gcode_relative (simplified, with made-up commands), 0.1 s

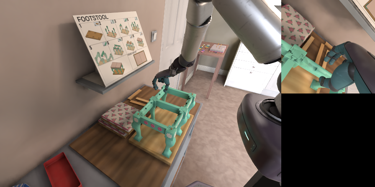R 481 -269 230, 0 -7 -100, 98 -18 1, 38, tips 15 20 124, 23 73 125, 6 73 125, -10 40 66, -22 39 60. Base. Camera 340 432 659, 30 -78 -55, -93 -36 1

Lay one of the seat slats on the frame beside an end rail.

G91 G1 X7.8 Y-2.1 Z5.2 A1.1 B-0.5 C-1.5 S37.7
